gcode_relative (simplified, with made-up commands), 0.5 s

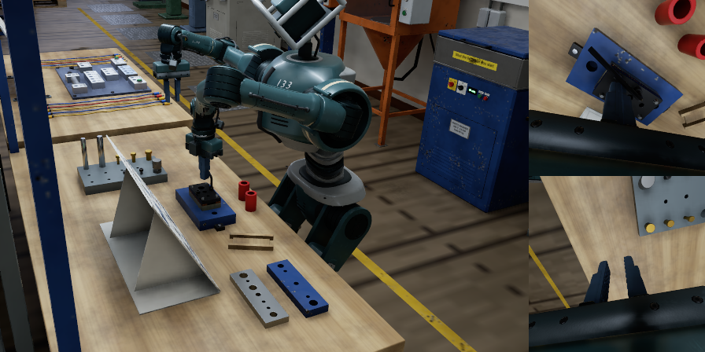R 289 -402 241, 0 0 -100, 100 0 0, 22. L 295 -85 101, -1 0 -100, -39 92 1, 0. Base. Camera 800 1300 809, -41 -80 -43, -90 44 4

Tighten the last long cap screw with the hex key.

T2 G91 G1 X-16.2 Y69.5 Z-0.2 A0.0 B0.0 C0.0 S0.5
